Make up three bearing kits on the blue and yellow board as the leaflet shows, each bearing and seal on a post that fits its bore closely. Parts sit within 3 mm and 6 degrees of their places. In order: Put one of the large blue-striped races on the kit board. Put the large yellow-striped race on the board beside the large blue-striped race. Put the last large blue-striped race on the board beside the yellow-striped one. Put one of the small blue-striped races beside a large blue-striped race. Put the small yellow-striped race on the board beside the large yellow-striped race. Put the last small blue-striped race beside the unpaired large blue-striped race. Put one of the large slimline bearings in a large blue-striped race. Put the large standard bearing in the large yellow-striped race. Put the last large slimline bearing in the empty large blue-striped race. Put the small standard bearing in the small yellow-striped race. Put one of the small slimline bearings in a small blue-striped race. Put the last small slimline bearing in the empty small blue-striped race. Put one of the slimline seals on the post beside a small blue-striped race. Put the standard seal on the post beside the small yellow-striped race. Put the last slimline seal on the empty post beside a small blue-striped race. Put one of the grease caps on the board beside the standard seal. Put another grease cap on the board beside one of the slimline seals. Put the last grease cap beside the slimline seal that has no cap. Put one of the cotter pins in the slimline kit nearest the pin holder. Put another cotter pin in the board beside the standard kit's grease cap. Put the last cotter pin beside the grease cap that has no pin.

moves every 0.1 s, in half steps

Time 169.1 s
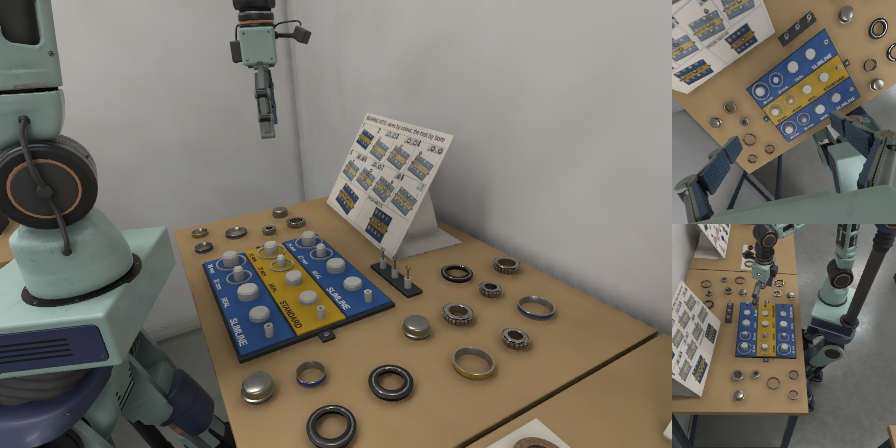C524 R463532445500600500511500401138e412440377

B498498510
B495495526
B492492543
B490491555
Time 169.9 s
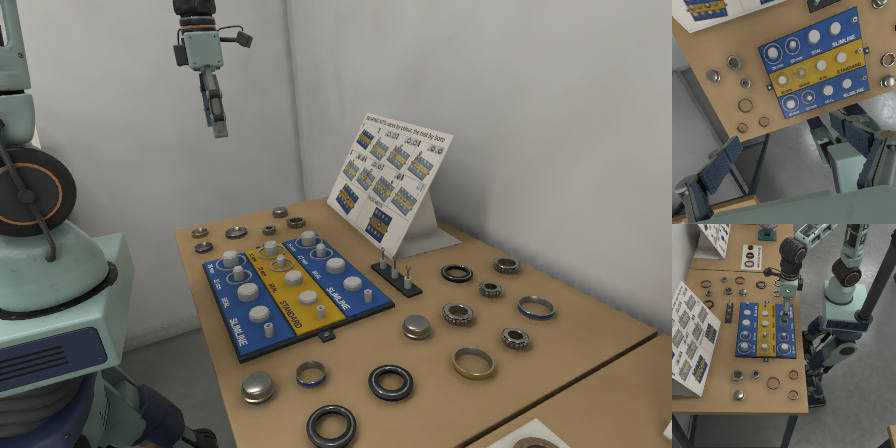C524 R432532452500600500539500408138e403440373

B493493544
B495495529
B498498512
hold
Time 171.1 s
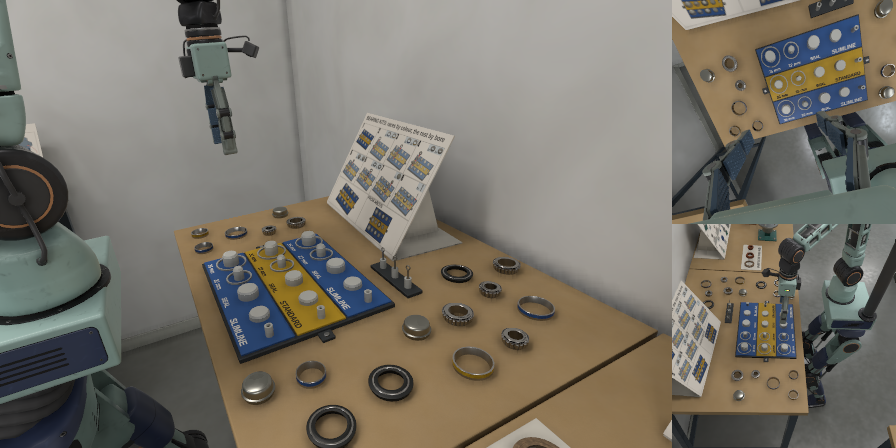C524 R441538446502600501542500409099e402440371

R592532464501508496466
R592534464501508496500
R592532464503508493500
R591530466503508493500
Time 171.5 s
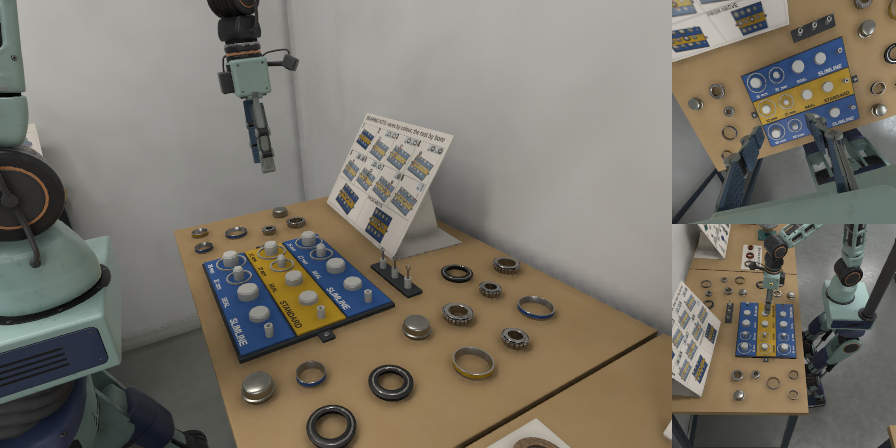C524 R461545439505600502536500407072e407441373

R592532464503510493500
R592532464503510493500
R590532464501510494500
R592532464501510494500
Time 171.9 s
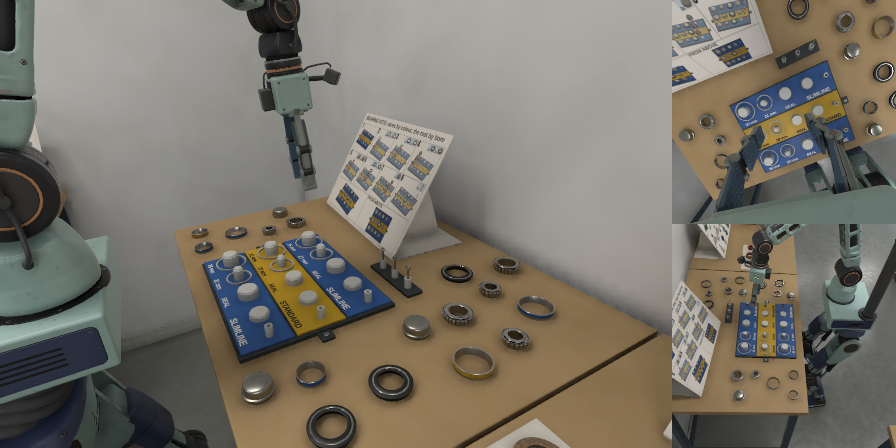C524 R481552431508600503529500404072e416443376

R593532466502510491500
R591530466502510491500
R588530465500510492500
R590532464501512494500
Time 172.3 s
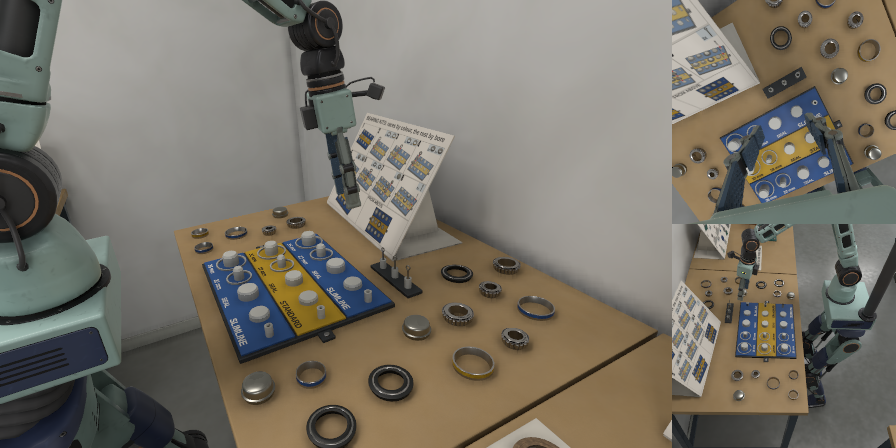C524 R501559423513599503521500402072e426446379

R591532466503512493500
R591532466502510491500
R592532464500510492500
R591532466500510492500
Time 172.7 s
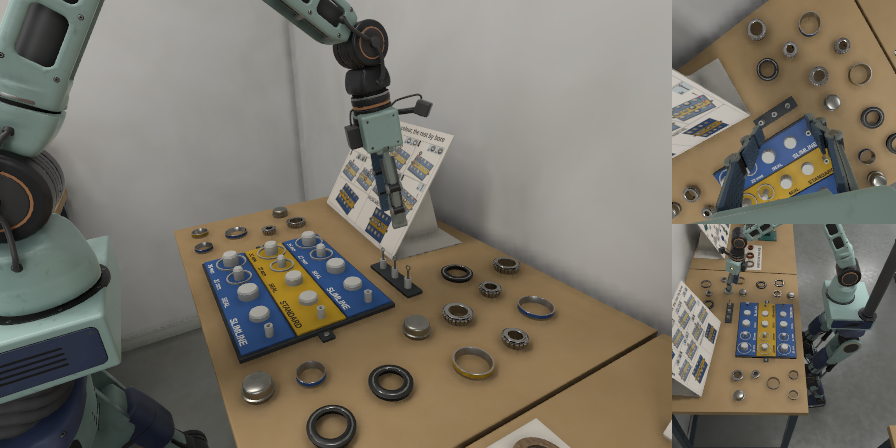C524 R522566415518598502513500401072e439453381

R591532466500510492500
R590532464503510493500
R591532466503510493500
R591530466500510492500
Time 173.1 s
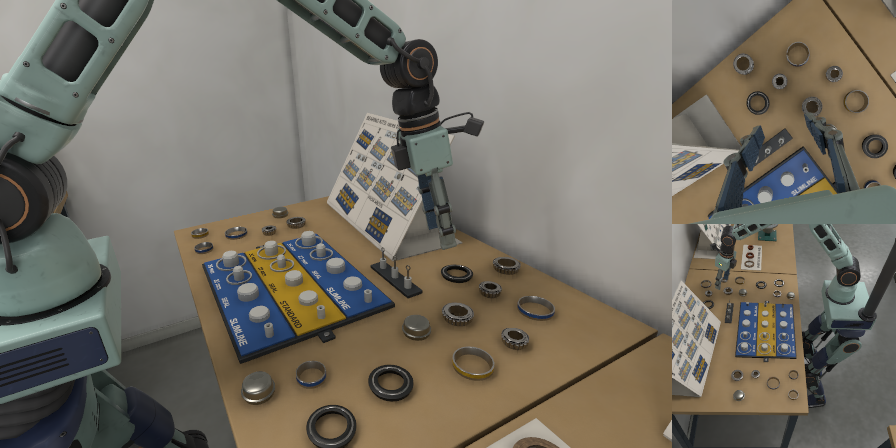C524 R542573408522598501506500400072e452462381

R589530467500510492500
R591532466501508494500
R591532466501508494500
R593534466500508492500
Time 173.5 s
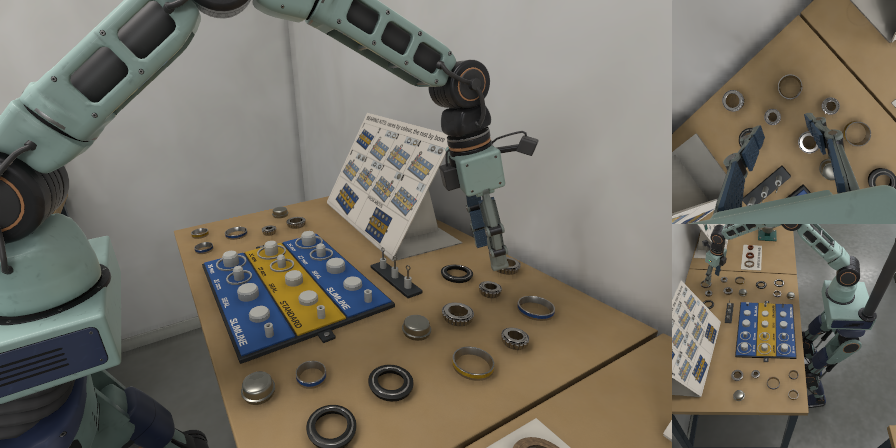C524 R562580400526597500499500400072e465474381

R589538469501508494500
R585546469501506494500
R574552472499506494500
R551550482
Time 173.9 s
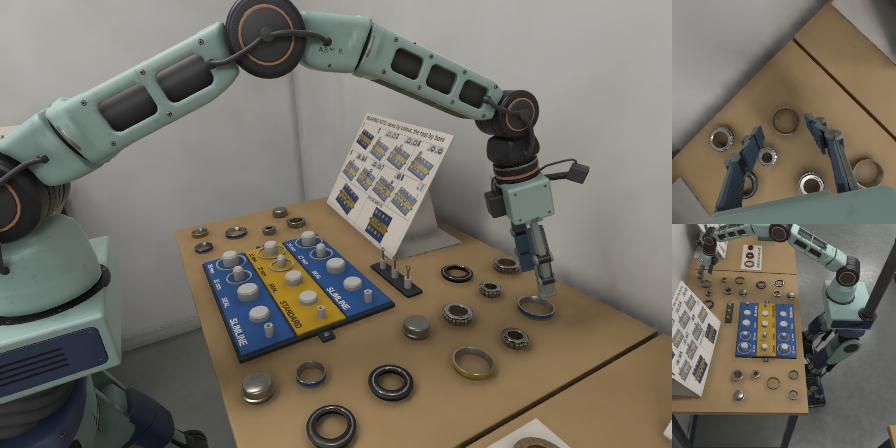C524 R579591393528596498494499400072e477493379

R525542494
R508526498
R502512501
R500504502
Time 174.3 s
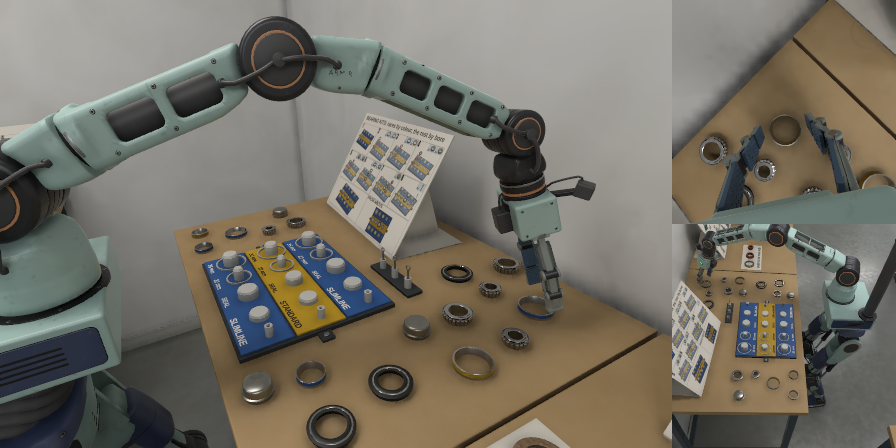C524 R581596393529596498494500400072e479499379

hold
R500500500
hold
R500502500
hold
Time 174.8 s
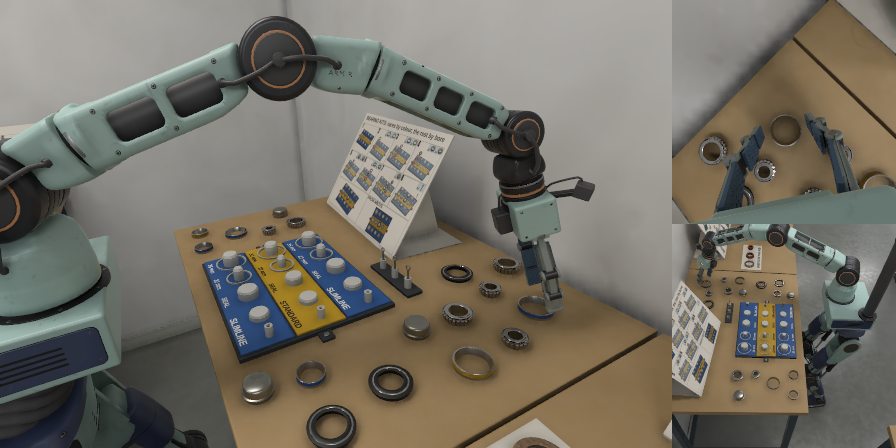C524 R581596393529596498494500400072e479499379

hold
hold
R499510502
R497520503
R499524502
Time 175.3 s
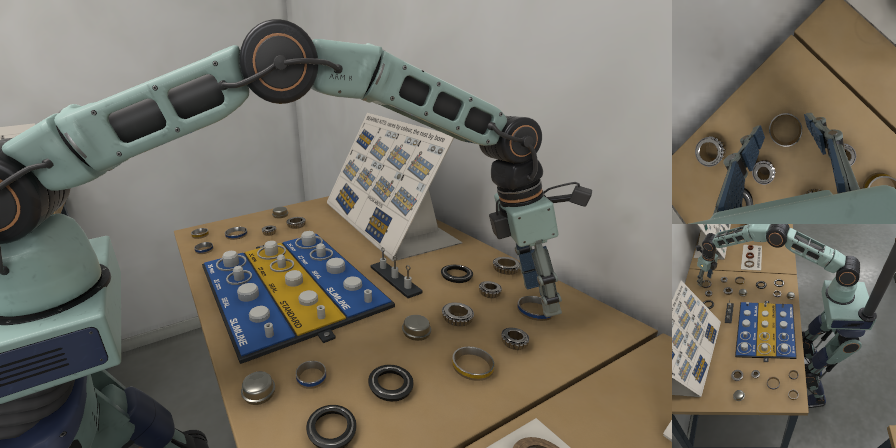C524 R581599393529596498494500400072e480500379

R500522500
R500516500
R500508500
hold
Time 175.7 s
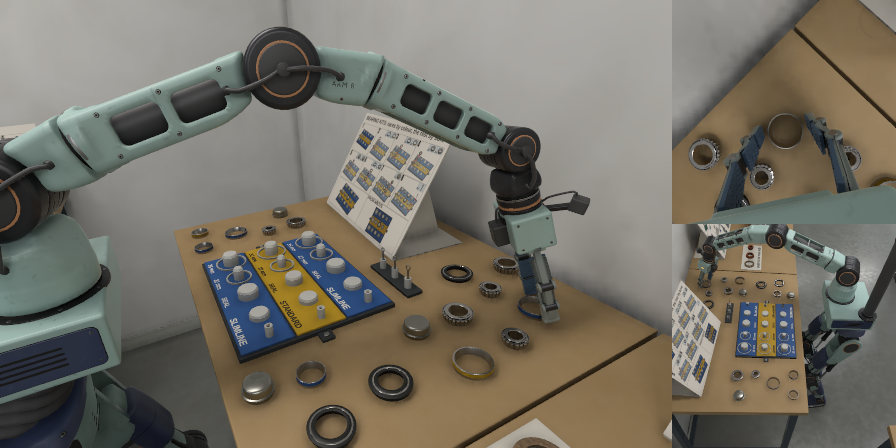C524 R581602393529596498494500400072e480502379

R500500500502500500477
hold
hold
hold
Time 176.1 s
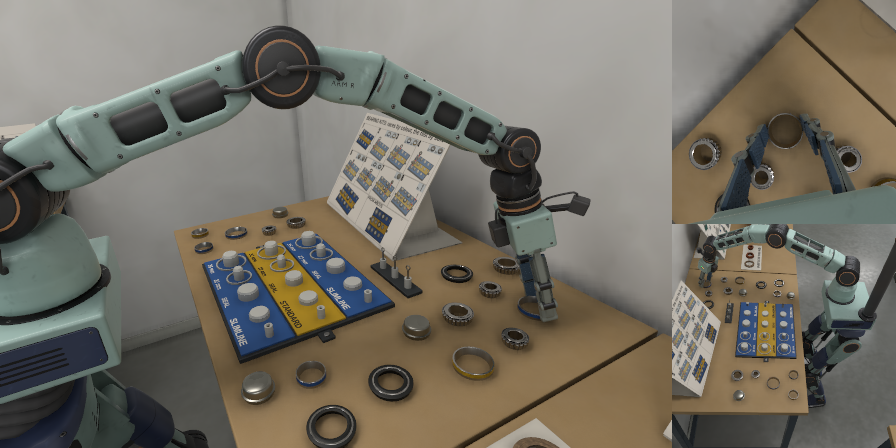C524 R581602393529596499494500400057e480502379

hold
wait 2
R500500500500500500490
hold
hold
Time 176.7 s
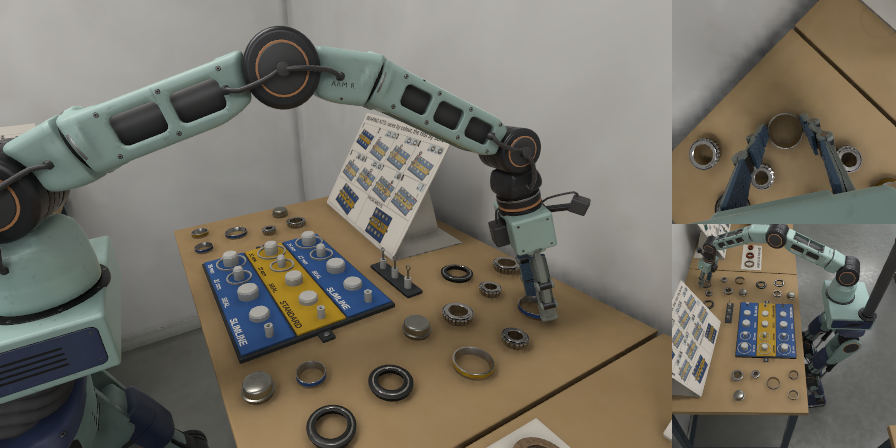C524 R581602393529596499494500400057e480502379

hold
hold
R500478500
R494454501
R474434510
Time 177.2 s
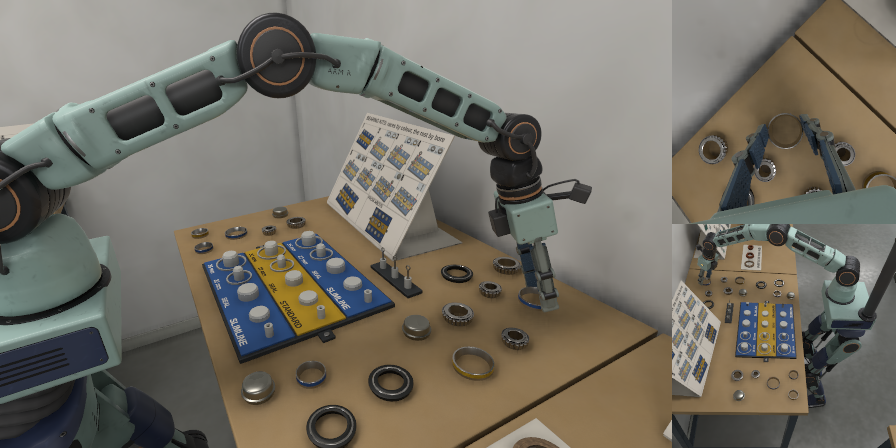C524 R580595394530595499494501400057e479498379

R449432520
R427446532
R415468539
R408486545
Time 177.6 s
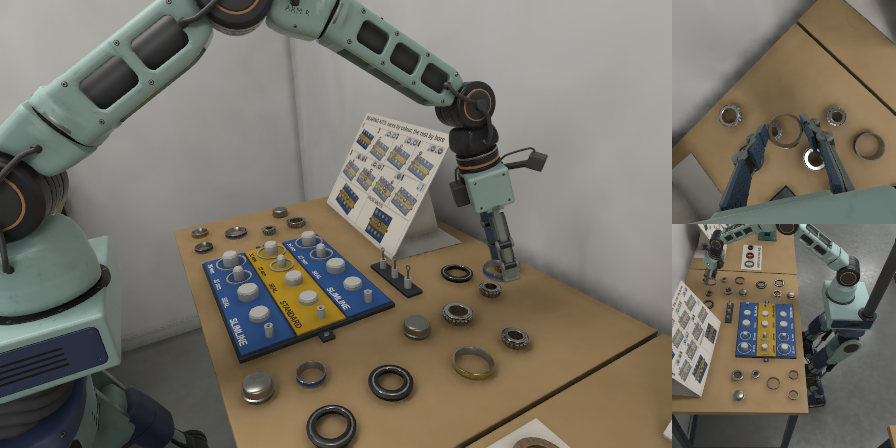C524 R563585401530595499494501400057e468479382

R410494544499502502500
R408500546
R409500550
R412500552
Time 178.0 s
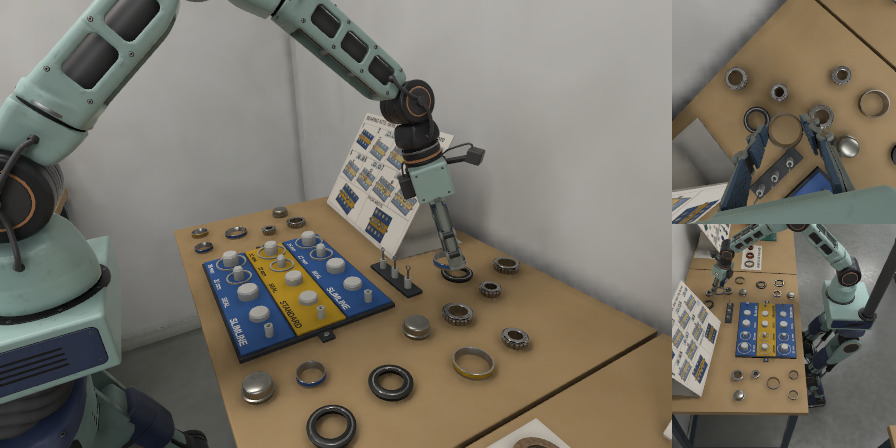C524 R543585411530595498493500400057e456468389

R412500554
R412500554
R415500557
R417500557
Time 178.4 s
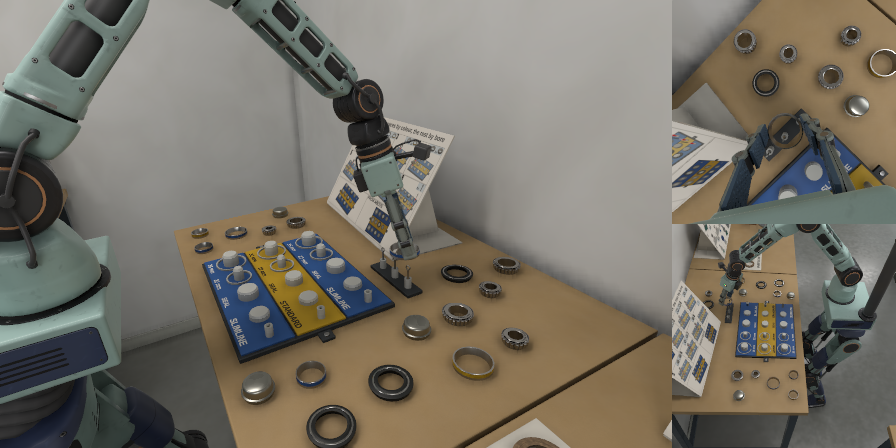C524 R524585423530595498493500400057e444462396

R416500561
R416500563
R419500565
R421500564
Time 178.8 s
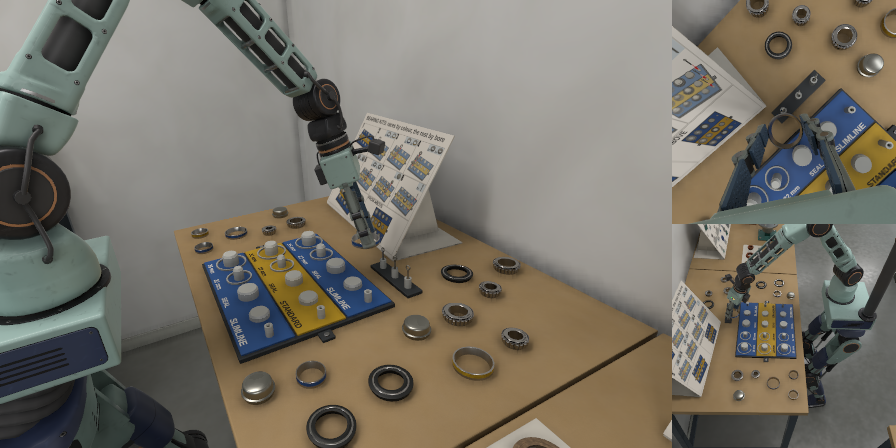C524 R506585437530595498493500400057e433459403

R423500566
R424500569e460498524
R424500569
R424502571
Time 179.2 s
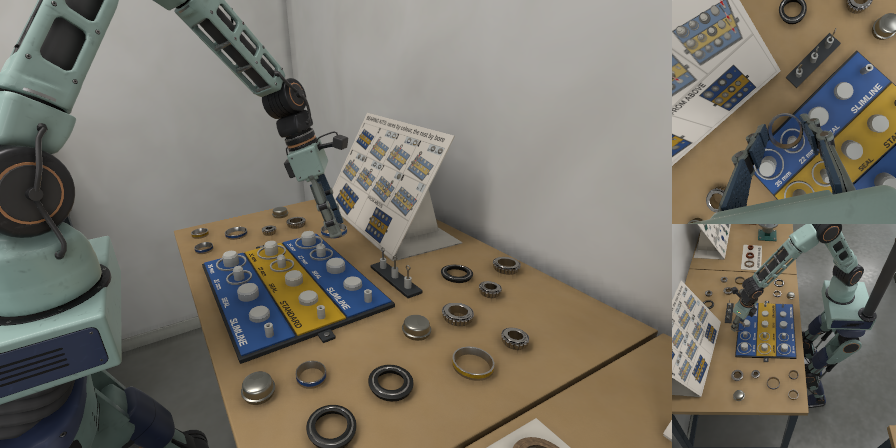C524 R489585452529596498493500400057e423458409

R429506572
R434518569
R443530561
R466536537
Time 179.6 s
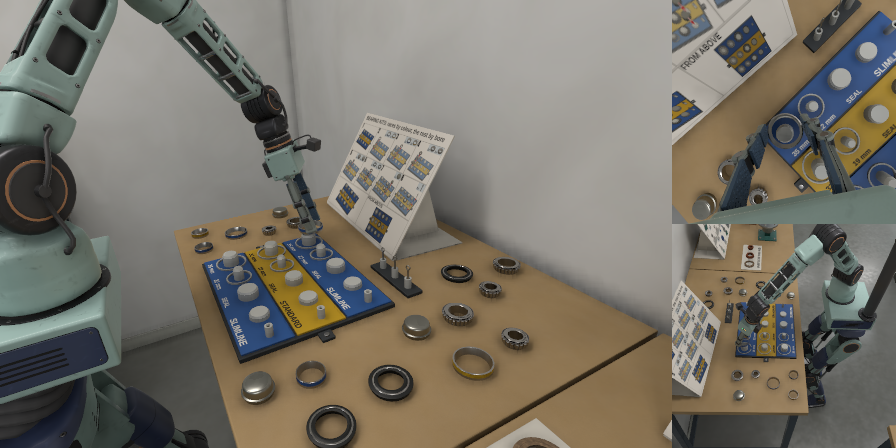C524 R476590466529596497493499400057e416462417

R487536513
R500526502
R502512500
R500504498
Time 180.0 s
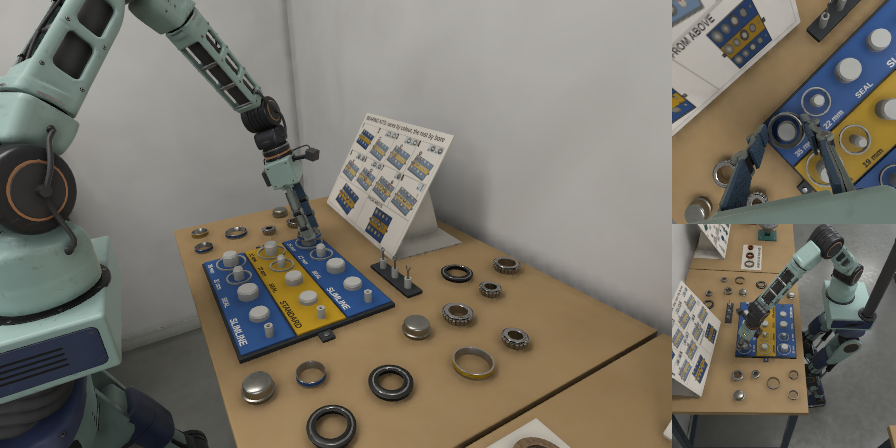C524 R475594467529596498493500400057e417465420

R500502498
R500502500
hold
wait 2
R498502499
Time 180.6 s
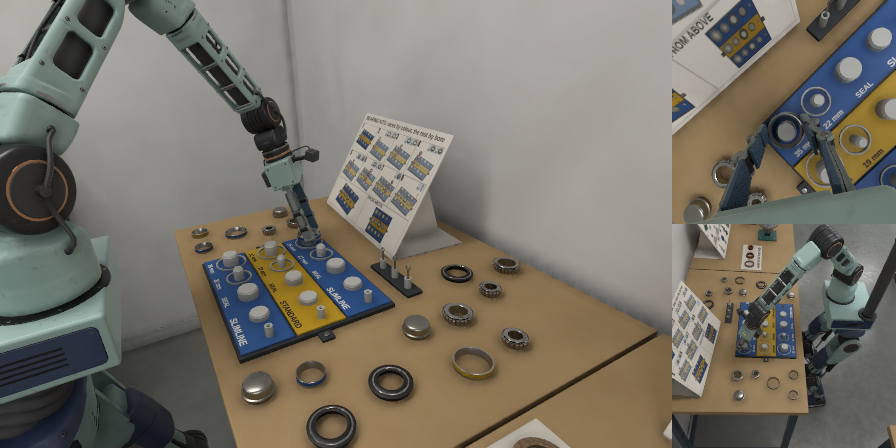C524 R475595467529596498493500400057e417465420

R496506499
R496512499
R498516499
R500512500
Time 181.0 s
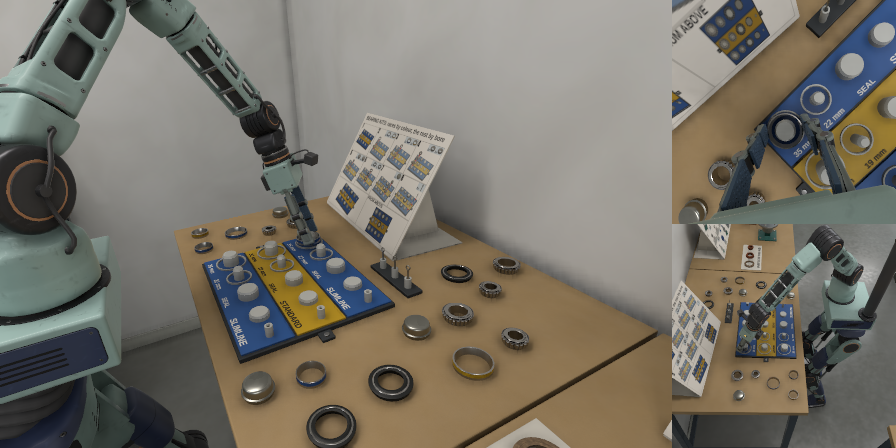C524 R475597466529596498493500400057e416466422

R500508500
R500504500
hold
hold
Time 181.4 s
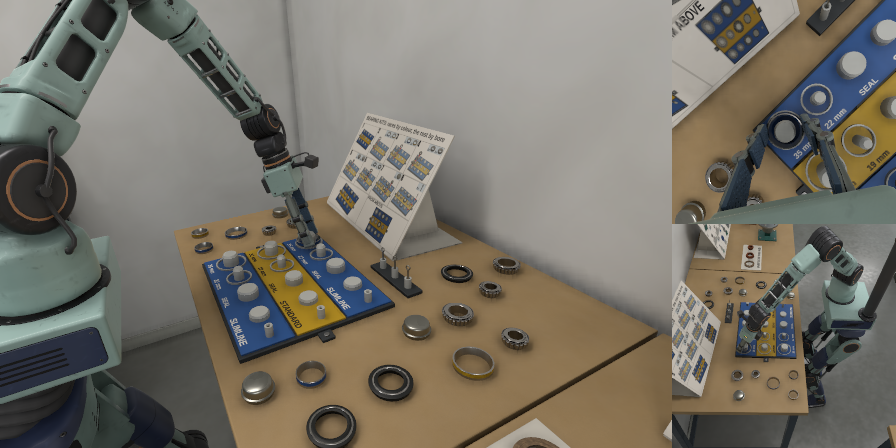C524 R475598466529596498493500400057e417467422

R500500500500500500510
hold
hold
hold
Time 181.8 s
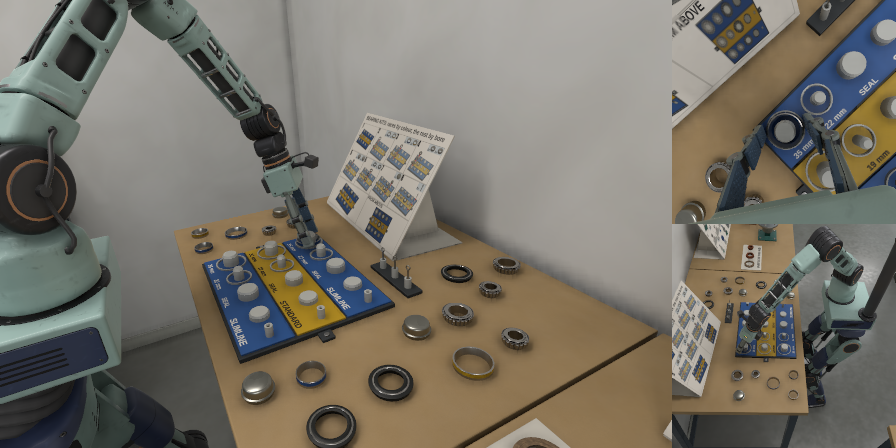C524 R475598466529596498493500400067e417467422

R500490500
R501470498
R514456480
R532456451501504504500
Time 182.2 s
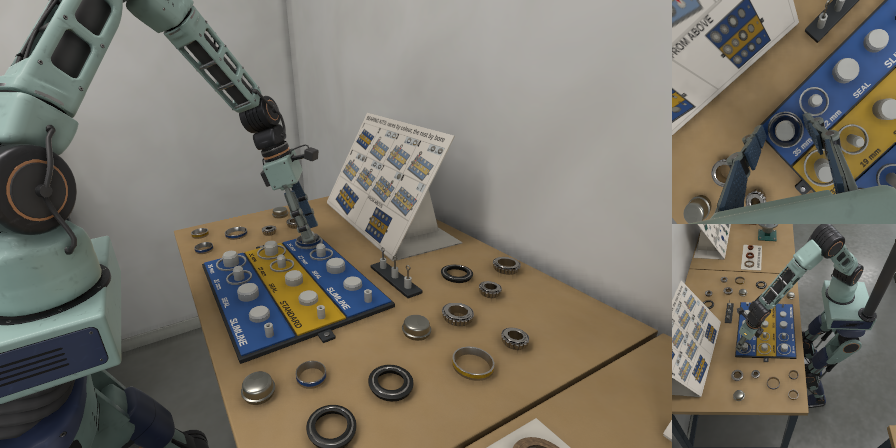C524 R476593465529596498493500400067e416463419

R547466429501506506505
R552482418499506506500
R556492415499506506500
R556498415499506506500
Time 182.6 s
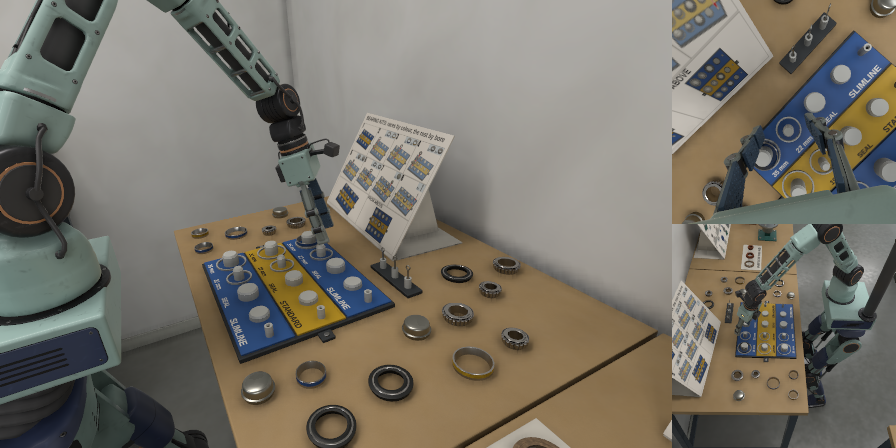C524 R487588448525597497489500401072e424458408

R555500413502506508500
R555500413502506508500
R556498415500506508500
R556500415500506508500
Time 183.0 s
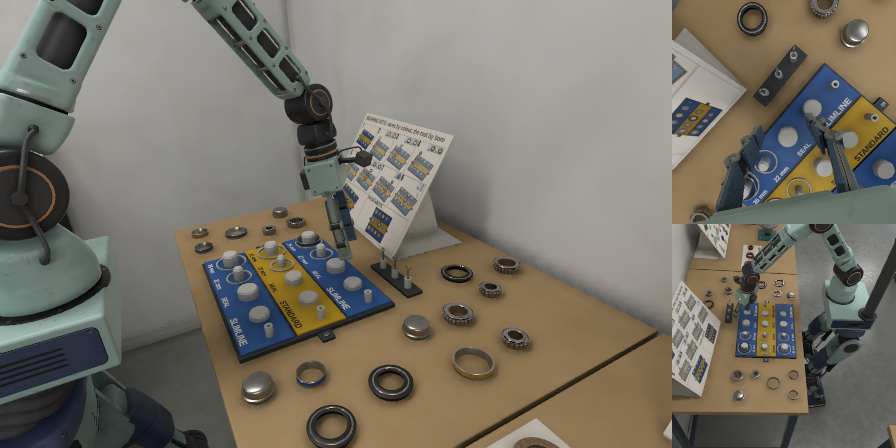C524 R499588429519598497485500401072e434457398

R557500412500508508500
R557500412502508508500
R556500415502508508500
R556500415501508506500
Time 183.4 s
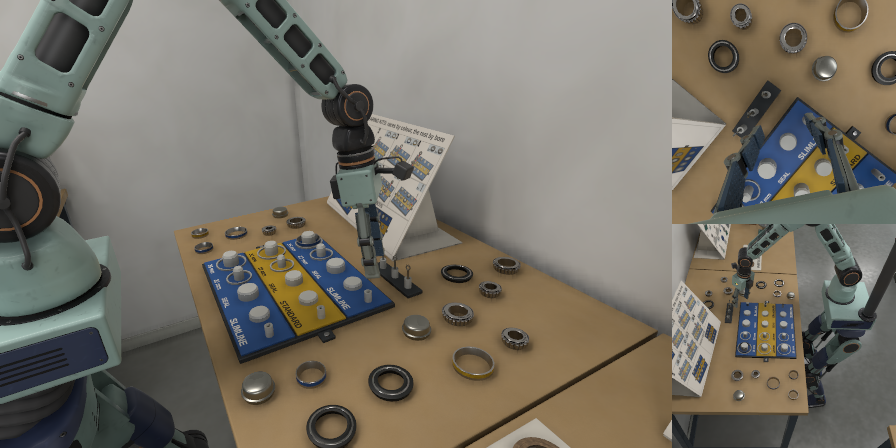C524 R512588410512599498479500402072e443458389

R555500413501508506500
R555500413502506508500
R557500412502506508500
R557500412499506506500
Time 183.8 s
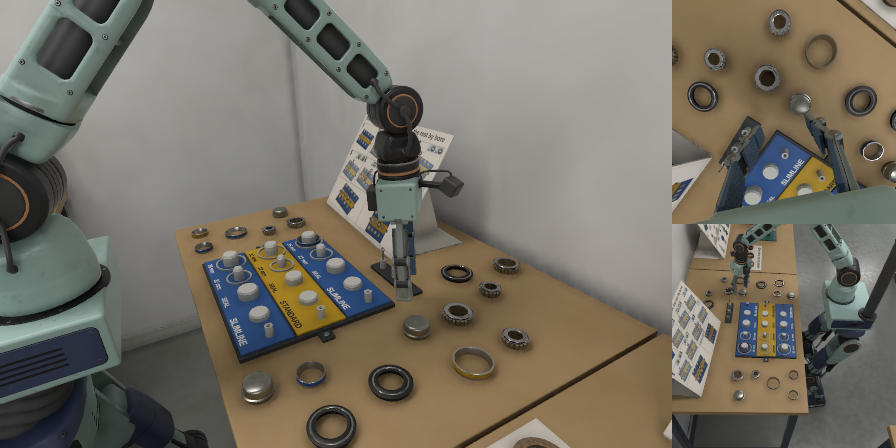C524 R522588393507600499475501403072e453462379

R555502413499506506500
R555504413501506506500
R556510415501506504500
R552520418501506504500
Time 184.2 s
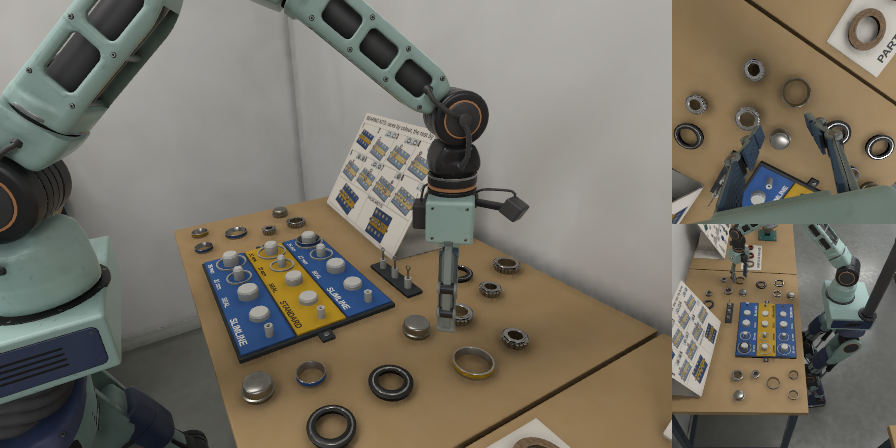C524 R536589372502600499470500405072e463469370

R541530437
R526536461500502500500
R511530485
R503518497
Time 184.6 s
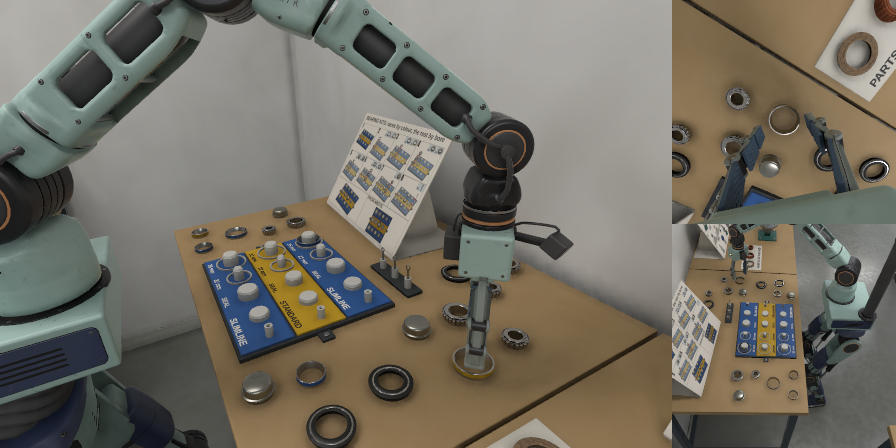C524 R543595362500600500468500405072e469477366

R500508500
R498504500500500500500
R500502500
hold
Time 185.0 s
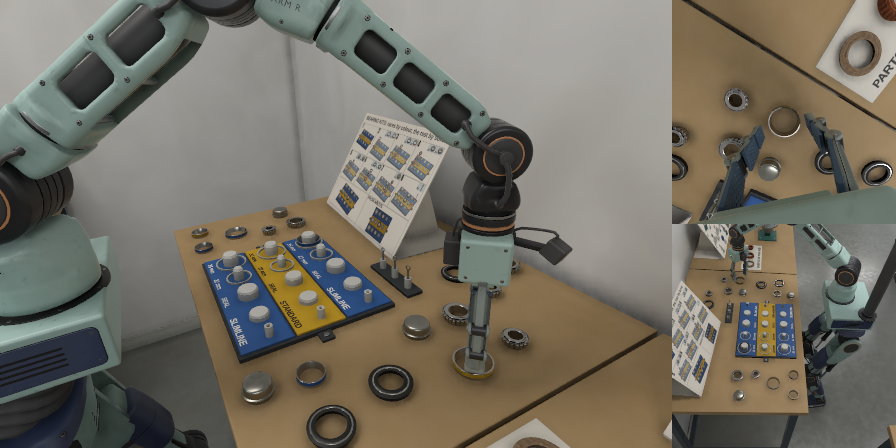C524 R543597362500600500468500405072e470478366

hold
hold
R500510500
R500520500
R498524500
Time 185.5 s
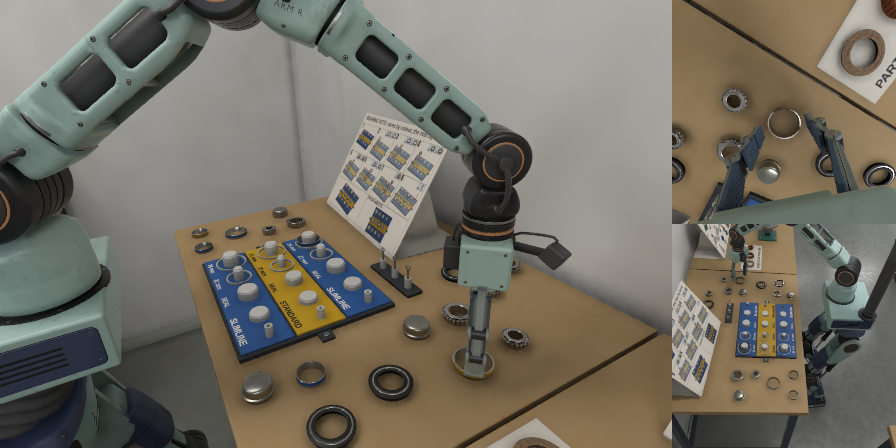C524 R543599362500600500468500405072e471479366

R500522500
R500516500
hold
R500502500
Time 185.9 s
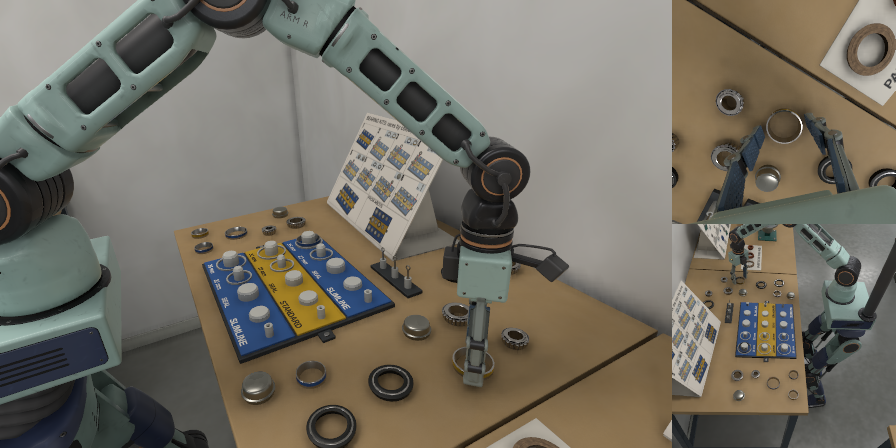C524 R543602362500600500468500405072e472481366

R500500500500500500478
hold
hold
hold
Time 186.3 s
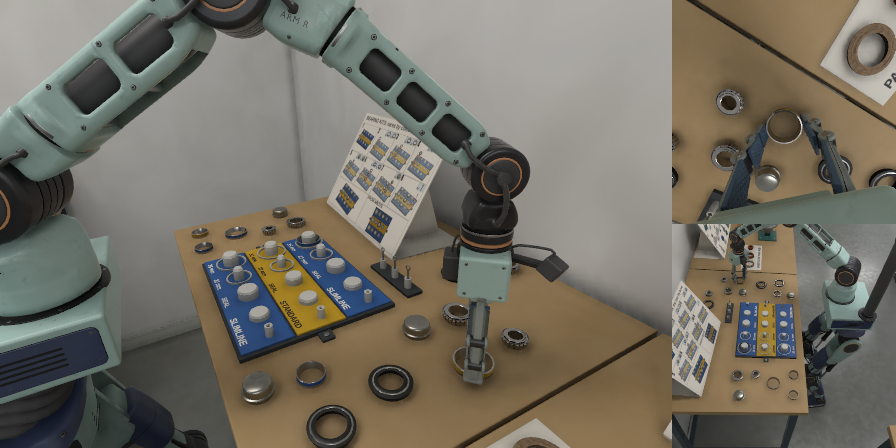C524 R543602362500600500468500405058e472481366

hold
hold
hold
R500500500500500500490
hold
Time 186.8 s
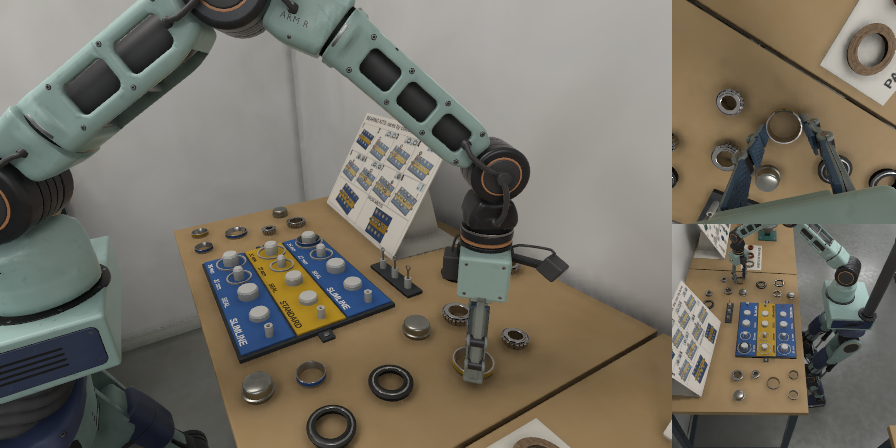C524 R543602362500600500468500405057e472481366

hold
hold
hold
R500478500
R495454505
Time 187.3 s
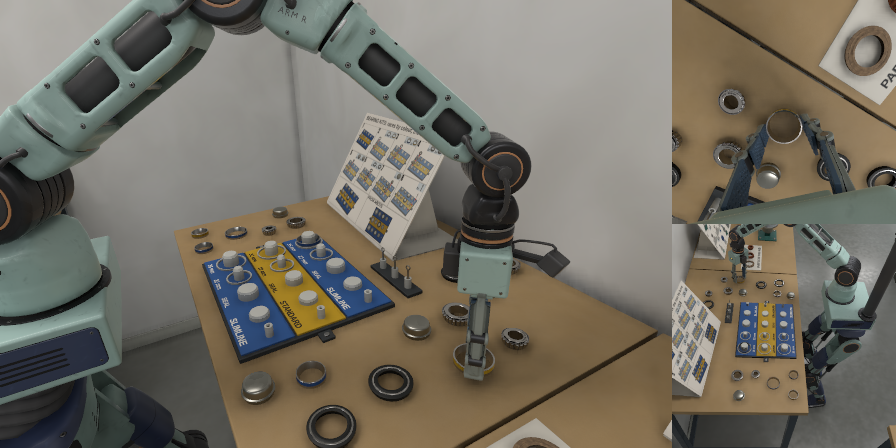C524 R543599362500600500468500405057e471480366

R480436521
R462430540
R446444558
R436468567
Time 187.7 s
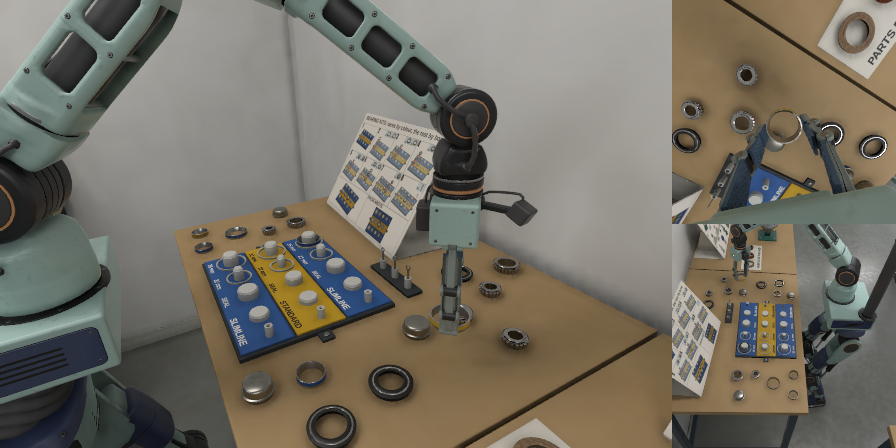C524 R533587372501600500468500405057e462468369

R431488572
R429496574
R428498577
R429498574
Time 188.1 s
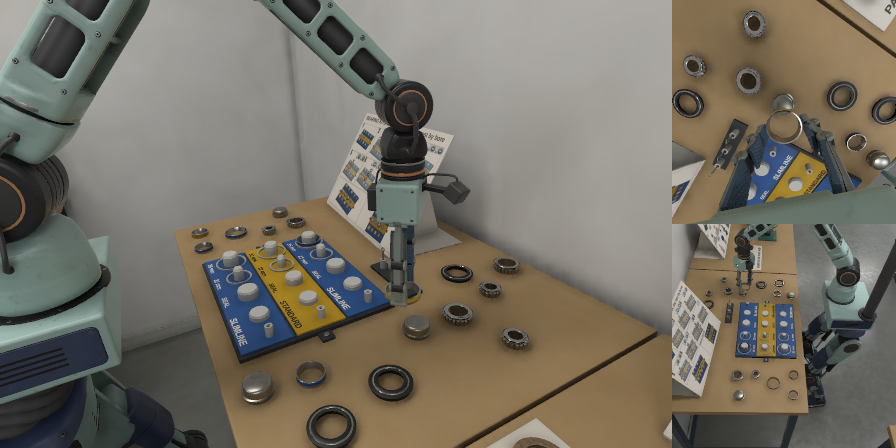C524 R518586388501600500468500405057e452460377

R429500574
R429500574
R428500577
R430500576
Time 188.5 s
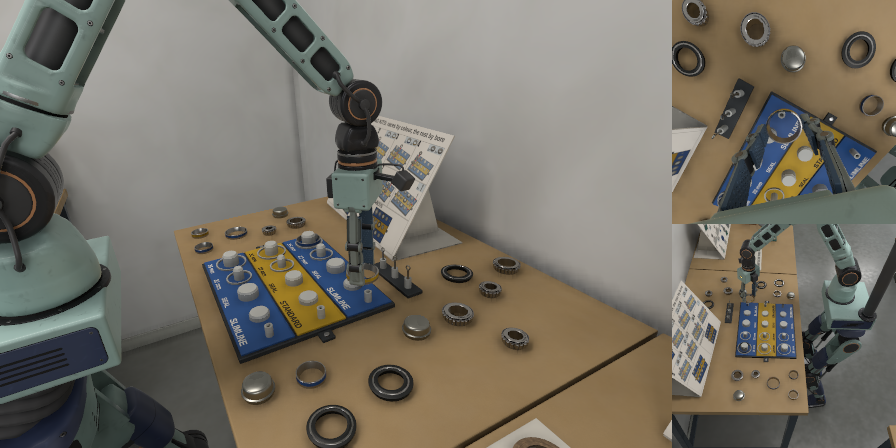C524 R502586405500600500468500405057e443456383

R429500574
R429500574e467488518
R429500574
R431498574
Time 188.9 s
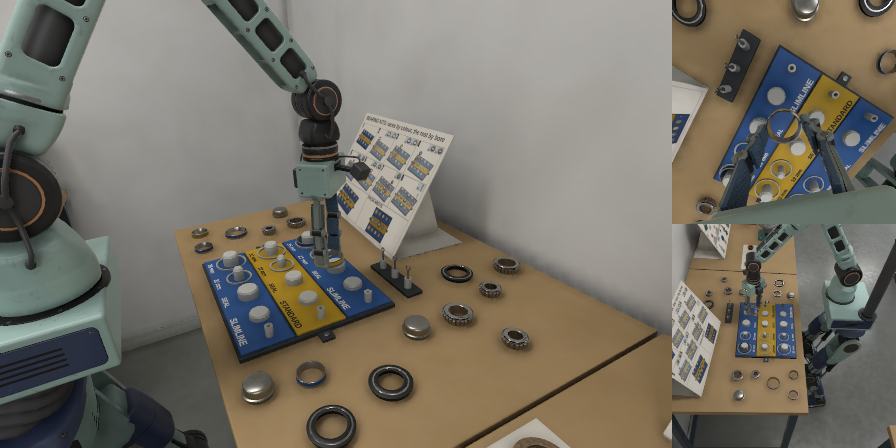C524 R486586421500600500468500405057e435453388

R430498576
R429500574
R427502575
R429500574502500500500
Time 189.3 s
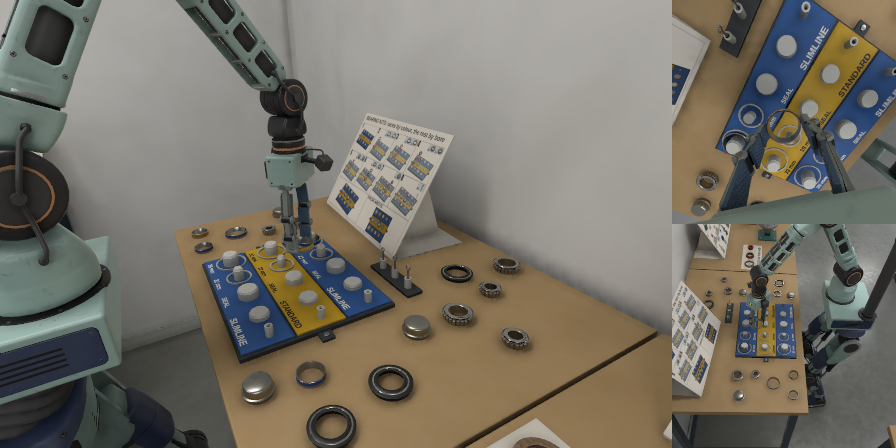C524 R471586437500600499468499405057e428452395

R429502574
R429506574
R435518571
R443528561
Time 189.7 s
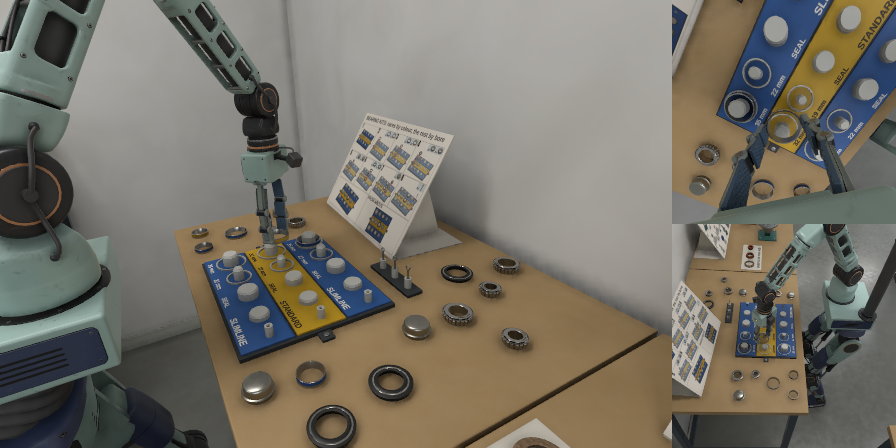C524 R456589453501600500468500405057e422454402

R465536535
R489536513
R500526500
R502514500
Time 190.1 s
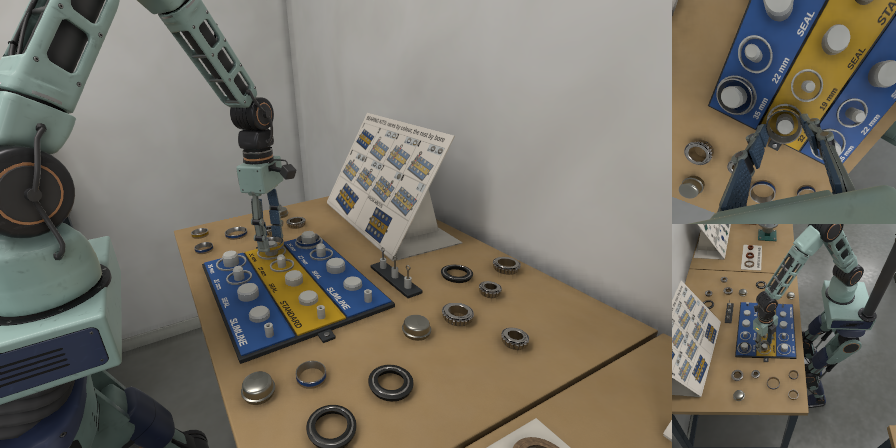C524 R453595456500600500468500405057e423458408

hold
R500502500
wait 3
R500502498
R499506496
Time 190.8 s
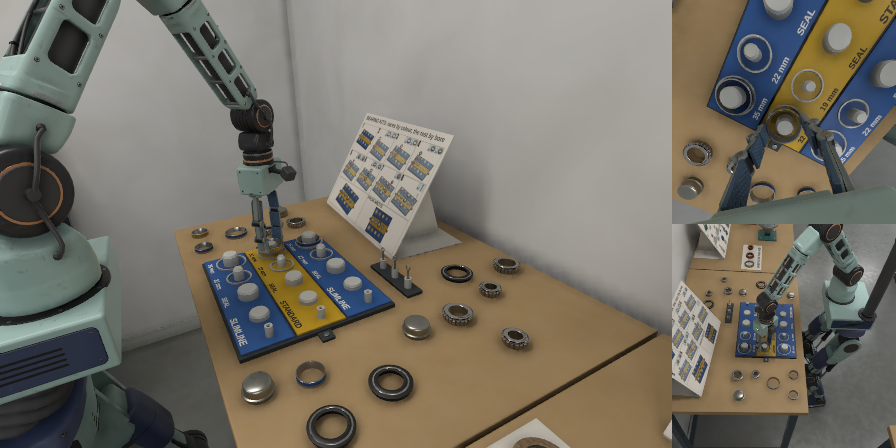C524 R453596456500600500468500405057e423458409

R499512496
R500514500
R500512502
R500506500
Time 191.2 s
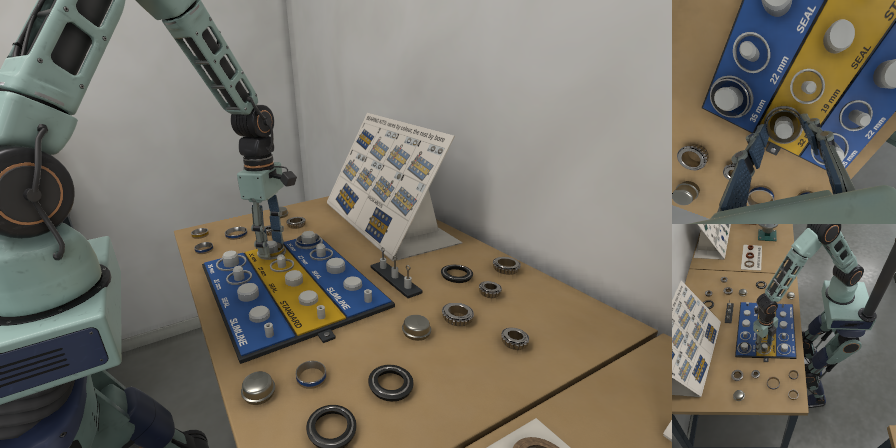C524 R453599456500600500468500405057e424459410

hold
hold
R500502500500500500510
hold
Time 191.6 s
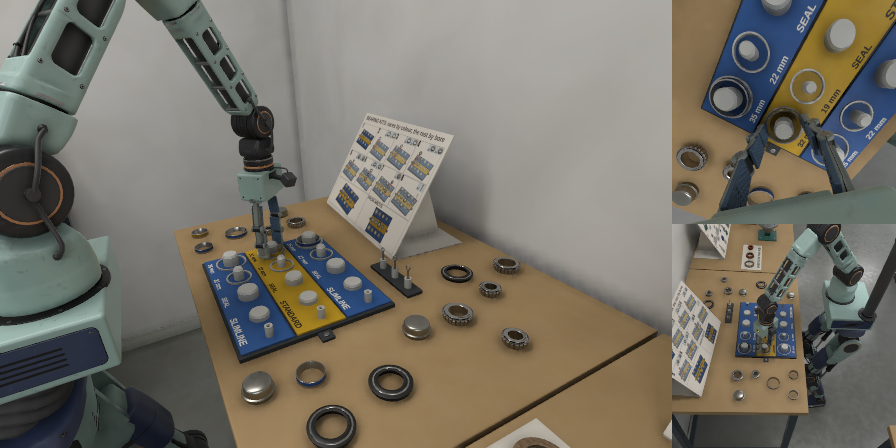C524 R453599455500600500468500405060e424459410

hold
hold
R499488502
R497468503
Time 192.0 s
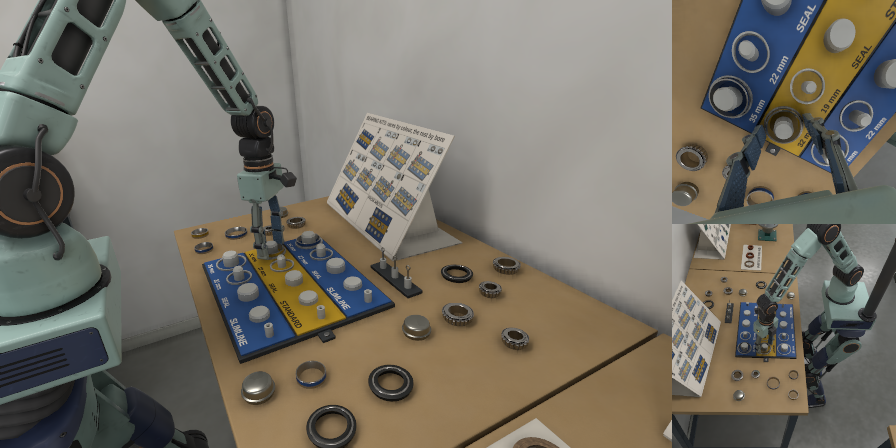C524 R453598456500600500468500405067e424459410

R486454518
R465454543
R446464566500500500505
R438480574
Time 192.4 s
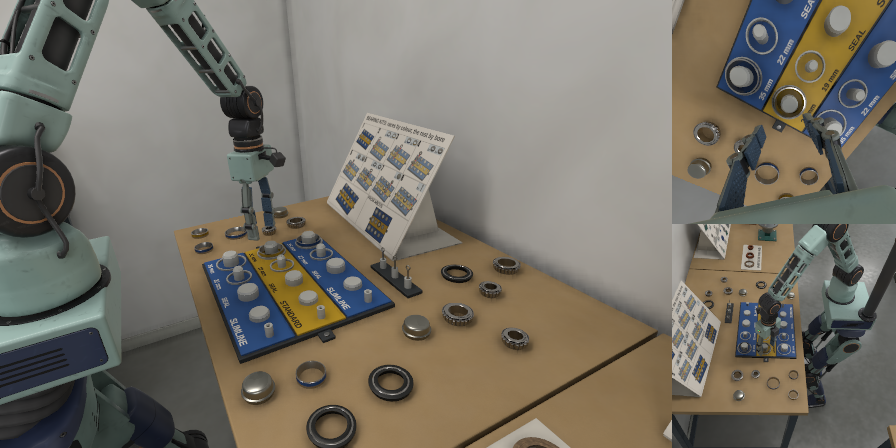C524 R446589464501600501468501405068e418456409

R435494579
R433502580
R433510580
R436520577
